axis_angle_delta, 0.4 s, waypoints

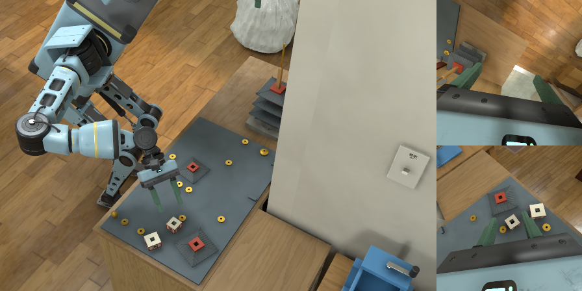R 490 -586 866, 52 -51 -68, -69 -72 1, 51. L 566 162 1130, 0 0 -100, 0 100 0, 110. Base. Camera 854 -1401 2143, -17 64 -75, 96 29 2

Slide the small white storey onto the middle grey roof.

right position: -2.6 -8.0 -2.8; rotation: 0.03 0.00 -1.00 4.0
left position: 0.0 0.0 0.0
base: 0.0 0.0 0.0
